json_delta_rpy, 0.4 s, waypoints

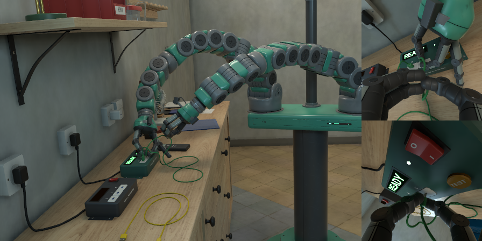R 810 -484 857, 62 26 -74, -69 63 -36, 45, tips 0 -5 144, 12 104 127, -12 9 146. L 776 -414 918, 39 -68 -62, -88 -8 -47, 0, tips 0 7 130, 12 -3 130, -12 -2 132. Camera 1986 240 1279, -88 -42 -22, -42 91 -8

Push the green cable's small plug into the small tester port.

{"right": {"position": {"x": -1.2, "y": 0.8, "z": 0.9}, "rotation": {"roll": 0.0, "pitch": 0.1, "yaw": -0.1}, "grip": 0.24, "thumb": {"thumb_x": 0.0, "thumb_y": 4.6, "thumb_z": -1.9}, "index": {"index_x": 0.0, "index_y": 0.1, "index_z": -0.1}, "middle": {"middle_x": 0.0, "middle_y": -6.0, "middle_z": -2.4}}, "left": {"position": {"x": 0.0, "y": -0.1, "z": 0.0}, "thumb": {"thumb_x": 0.0, "thumb_y": -2.7, "thumb_z": -1.8}, "index": {"index_x": 0.0, "index_y": 0.7, "index_z": -0.4}, "middle": {"middle_x": 0.0, "middle_y": 3.9, "middle_z": -2.2}}}
